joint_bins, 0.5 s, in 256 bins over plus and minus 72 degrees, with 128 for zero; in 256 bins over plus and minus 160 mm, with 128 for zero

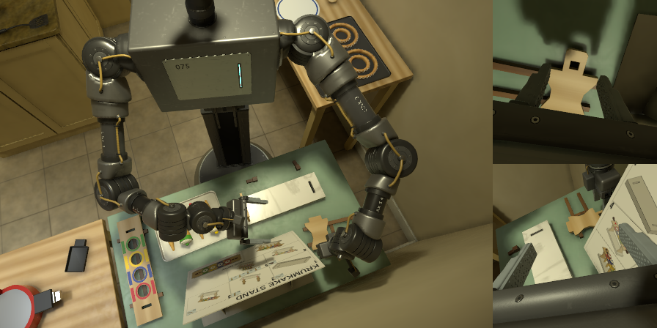R joints 47 14 -55 98 -56 -14 -127, 472 114 239, 3 86 -50, 100 -4 0, 110. L joints 67 35 -86 68 -74 -14 -50, 563 336 70, 0 0 -100, 15 -99 0, 62. Torso joints 924. Base. Camera 642 73 1149, -37 0 -93, 8 100 -3

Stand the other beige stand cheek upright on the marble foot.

128 128 128 128 128 128 128 255 125 126 127 122 133 128 123 143 128 128 128 128
